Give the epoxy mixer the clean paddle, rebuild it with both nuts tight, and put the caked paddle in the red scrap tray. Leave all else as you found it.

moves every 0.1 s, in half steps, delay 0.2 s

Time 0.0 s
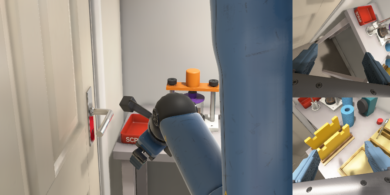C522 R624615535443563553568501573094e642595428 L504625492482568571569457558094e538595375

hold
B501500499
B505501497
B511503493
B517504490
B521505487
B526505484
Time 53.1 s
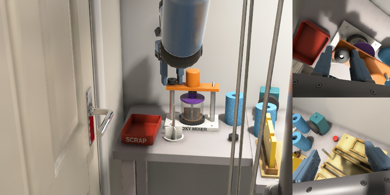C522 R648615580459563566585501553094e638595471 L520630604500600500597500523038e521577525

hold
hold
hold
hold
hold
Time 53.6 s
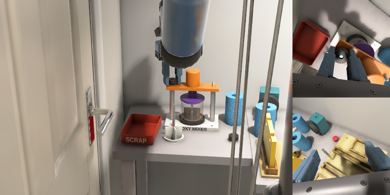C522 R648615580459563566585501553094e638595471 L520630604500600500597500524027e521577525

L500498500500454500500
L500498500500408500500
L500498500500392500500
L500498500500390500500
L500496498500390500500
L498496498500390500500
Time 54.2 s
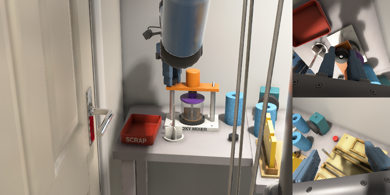C522 R648615580459563566585501553094e638595471 L520630604500600500554500584027e521577525

L498496498500390500500
L498496498500390500500
L500496498500390500500
L500496498500390500500
L500496498500390500500
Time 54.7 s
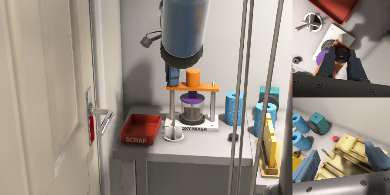C522 R649615580459563566585501552094e638595471 L520630605500600500454500589027e521577525

L500494498500390500500
L500494498500390500500
L500494498500390500500
L500494498500390498500
L500494498500392498500
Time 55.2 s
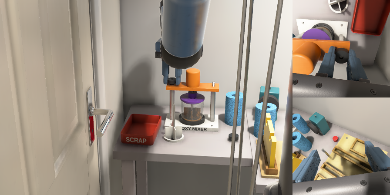C522 R648615581459563566585501553094e638595471 L520630605500600500400500504027e522577525

L500494498500392500500
L500494498500390498500
L500492498500388498500
L500492498500390500500
L500492498500390500500
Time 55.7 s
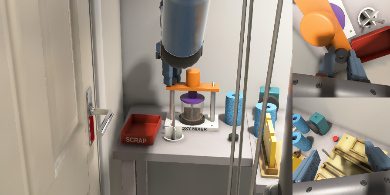C522 R648615581459563566585501553094e638595471 L520630605500600500446500416027e521577525

L500492498500390500500
L500492498500392500500
L500492498500390500500
L500492498500390500500
L500492498500390500500
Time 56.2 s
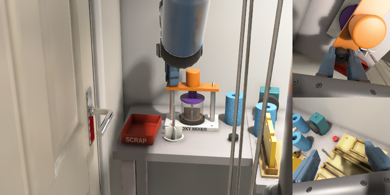C522 R648615581459563566585501553094e638595471 L520630604500600500546500411027e521577525

L500490498500390500500
L500490500500398500500
L500490500500438500500
L500490500500478500500
hold
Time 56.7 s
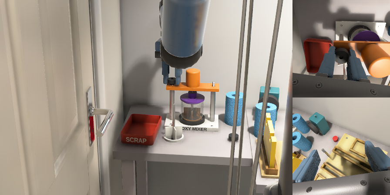C522 R648615581459563566585501553094e638595471 L520629604500600500598500480027e521577525

hold
L500490500500500500511
hold
hold
hold
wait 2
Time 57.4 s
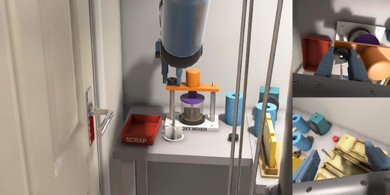C522 R648615580459563566585501553094e638595471 L520628605500600500598500482038e521577525

L500504498500508500500
L500502498500548500500
L500500498500588500500
L500500498500606500500
L500500498500610500500
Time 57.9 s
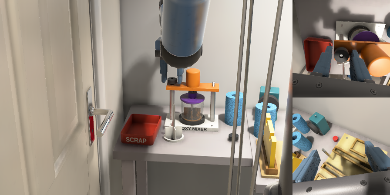C522 R648615580459563566585501553094e638595471 L520628604500600500591500458038e521577525

L500500500500610500500
L500500500500608500500
L500500500500608500500
L500500500500610500500
L500500500500610500500
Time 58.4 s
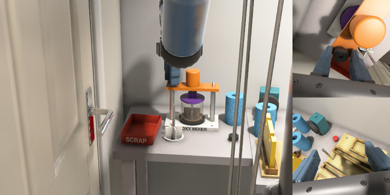C522 R648615580459563566585501553094e638595471 L520629604500600500510500401038e521577525

L500500500500610500500
L500500498500610500500
L500500498500610500500
L500500500500608500500
L500500500500608500500
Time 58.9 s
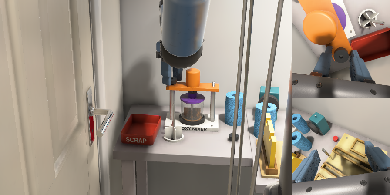C522 R648615580459563566585501553094e638595471 L520629604500600500419500442038e521577525

L500498500500610500500
L500500500500610500500
L500500500500610500500
L500500498500610500500
L500500498500610500500
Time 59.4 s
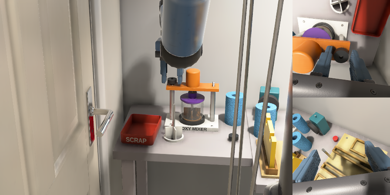C522 R648615580459563566585501553094e638595471 L520629604500600500409500541038e521577525

L500500500500608500500
L500500500500608500500
L500498500502610500500
L500500500502610500500
L500500500500610500500
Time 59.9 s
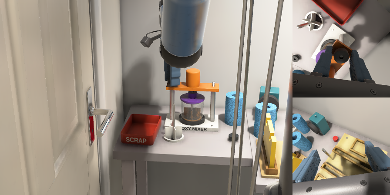C522 R648615580459563566585501553094e638595471 L520629604500600500490500599038e521577525

L500500500500610502500
L500500500500610500500
L500500498500608500500
L500500500500600500500
L500500500500564500500
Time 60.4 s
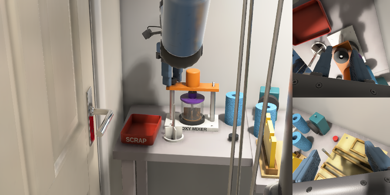C522 R648615580459563566585501553094e638595471 L520629604500600500581500558038e521577525

hold
hold
hold
L500498498500500500462
hold
L500500500
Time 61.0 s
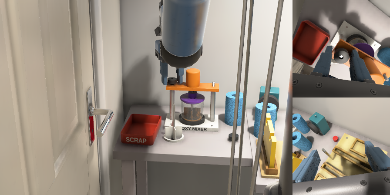C522 R648615580459563566585501553094e638595471 L520629604500600500597500524038e521577525

hold
hold
hold
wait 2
L500500500500454500500
L500498500500406500500
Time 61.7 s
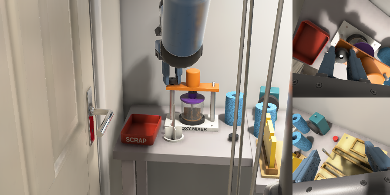C522 R648615580459563566585501553094e638595471 L520629604500600500597500524027e521577525

L500498500500392500500
L500498500500392500500
L500498500500390500500
L498498500500390500500
L498498500500390500500
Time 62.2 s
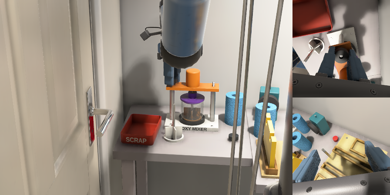C522 R648615580459563566585501553094e638595471 L520629604500600500535500593027e521577525

L498498500500390500500
L500496498500390500500
L500496498500390500500
L500496498500390500500
L500496498500390500500
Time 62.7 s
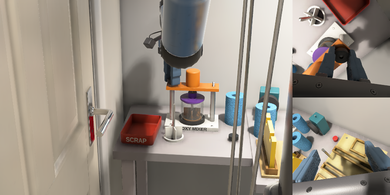C522 R648615581459563566585501553094e638595471 L520629605500600500437500577027e521577525

L500496498500390500500
L500496498500392500500
L500496498500390500500
L500496498500390500500
L500494498500390500500
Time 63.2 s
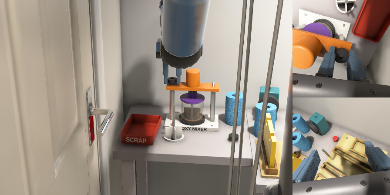C522 R648615580459563566585501553094e638595471 L520629605500600500401500484027e521577525

L500494498500390500500
L500494498500390500500
L500494498500390500500
L500494498500390500500
L500494498500390500500
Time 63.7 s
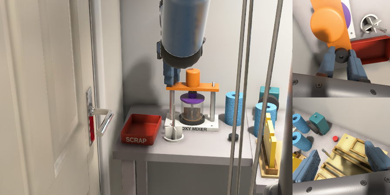C522 R648615580459563566585501553094e638595471 L520629605500600500465500406027e521577525

L500494498500390500500
L500492498500390500500
L500492500500390500500
L500492500500392500500
L500492500500392500500
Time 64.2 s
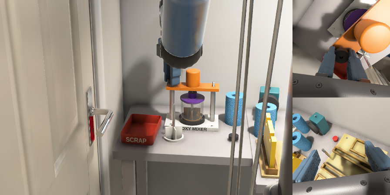C522 R648615581459563566585501553094e638595471 L520629604500600500563500423027e521577525

L500492500500398500500
L500492500500436500500
L500492500500476500500
hold
hold
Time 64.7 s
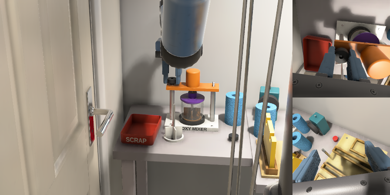C522 R648615580459563566585501553094e638595471 L520629604500600500598500482027e521577525

L500492500502502500511
hold
hold
hold
L500502496498508500500
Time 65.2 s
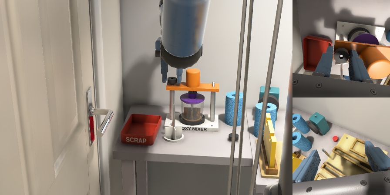C522 R648615580459563566585501553094e638595472 L520628605500600501598500482038e521577525

L500502498498546500500
L500502500500588500500
L500502500500606500500
L500500498500608500500
L500500498500610500500
